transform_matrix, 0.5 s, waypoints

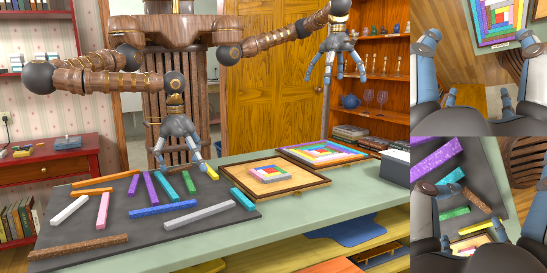R 494 -135 47, 0 0 -100, -33 94 0, 110, tips 0 -65 179, 146 0 157, 0 65 179, -146 0 157. L 465 553 297, 0 0 -100, 57 -82 0, 195, tips 0 110 179, 110 0 179, 0 -110 179, -110 0 179. Camera 1461 -349 418, -91 30 -27, 32 95 -4
right matrix: -0.945 -0.328 -0.005 0.494 -0.328 0.945 -0.001 -0.135 0.005 0.000 -1.000 0.047; gripper: 0.110; thumb: 0.000 -0.065 0.179; index: 0.146 0.000 0.157; middle: 0.000 0.065 0.179; ring: -0.146 0.000 0.157
left matrix: 0.821 0.571 0.000 0.465 0.571 -0.821 -0.002 0.553 -0.001 0.002 -1.000 0.297; gripper: 0.195; thumb: 0.000 0.110 0.179; index: 0.110 0.000 0.179; middle: 0.000 -0.110 0.179; ring: -0.110 0.000 0.179

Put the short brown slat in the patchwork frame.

right matrix: -0.944 -0.331 -0.006 0.495 -0.331 0.944 0.001 -0.134 0.005 0.003 -1.000 0.029; gripper: 0.111; index: 0.145 0.000 0.158; ring: -0.146 0.000 0.158
left matrix: 0.821 0.571 -0.001 0.465 0.571 -0.821 -0.002 0.553 -0.002 0.001 -1.000 0.297
